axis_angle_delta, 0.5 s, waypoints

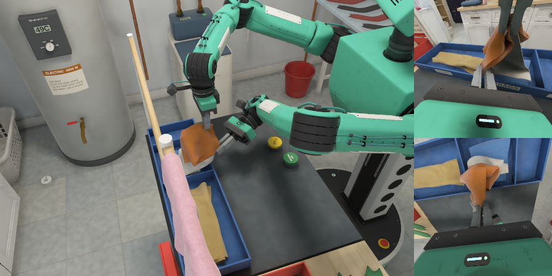R 639 -73 200, -1 8 -100, 0 -100 -8, 4. L 615 -33 113, 88 33 -34, 24 -93 -28, 8. Base. Camera 828 675 923, -17 -68 -71, -96 29 -5

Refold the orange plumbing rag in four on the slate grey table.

right position: 0.0 0.0 0.0; rotation: -0.99 -0.14 -0.08 0.1; gripper: 0.0
left position: 0.0 0.0 0.0; rotation: 0.00 0.95 -0.31 0.2; gripper: 0.3
base: 0.0 0.0 0.0
